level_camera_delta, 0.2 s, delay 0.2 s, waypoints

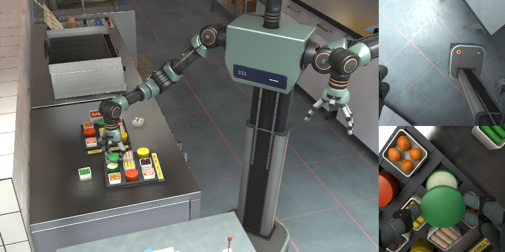R -311 1135 1499, 0 100 0, -86 0 51, 50, tips 0 -34 145, 12 33 146, -12 33 146. L 495 784 1232, 0 100 0, -88 0 47, 126, tips 0 75 145, 12 -74 147, -12 -74 147. Base. Camera 1226, 1 55 84, 100 -2 0

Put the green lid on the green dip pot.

R495510490500500500485t500506499i500495499m500495499 L501500500500500500500 B499499500
